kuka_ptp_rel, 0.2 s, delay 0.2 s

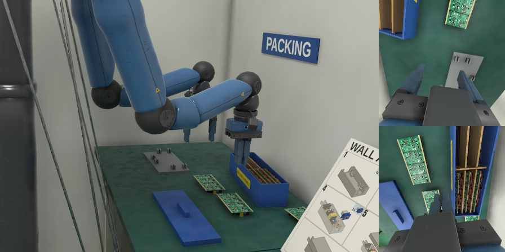R joints -21 16 90 0 -106 -68, 502 -55 110, -1 1 -100, 100 0 -1, 8. L joints -3 4 105 0 -110 -87, 460 194 111, 0 1 -100, -100 0 0, 78. Torso joints 706. Base. Camera -50 -1191 511, 31 92 -24, 95 -31 5

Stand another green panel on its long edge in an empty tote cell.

R: PTP_REL {A1 1.01, A2 0.20, A3 -0.78, A4 0.49, A5 0.47, A6 -0.87}
R: GRIP(9.0)
L: PTP_REL {A1 -1.00, A2 0.71, A3 -1.00, A4 -0.41, A5 0.00, A6 0.85}
SET_base({forward -1.9, left 2.8, turn_left 0.03})
